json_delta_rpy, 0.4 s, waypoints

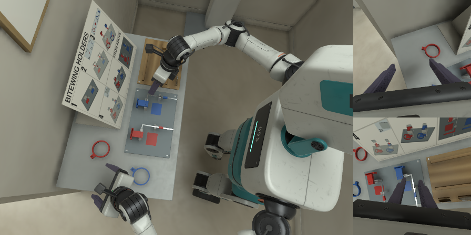R 522 -129 100, 22 22 -95, -13 -96 -25, 38. L 569 284 100, 56 -9 -82, -5 -100 8, 106. Base. Camera 406 229 960, -2 -30 -95, -94 -32 11

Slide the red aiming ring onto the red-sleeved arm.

{"right": {"position": {"x": -25.8, "y": -97.2, "z": -0.2}, "rotation": {"roll": 13.4, "pitch": 24.0, "yaw": -25.1}}, "left": {"position": {"x": 56.9, "y": -74.0, "z": -40.8}, "rotation": {"roll": 0.6, "pitch": -20.5, "yaw": -15.8}, "grip": 0.79}, "base": {"forward": -0.2, "left": 0.0, "turn_left": 0.0}}
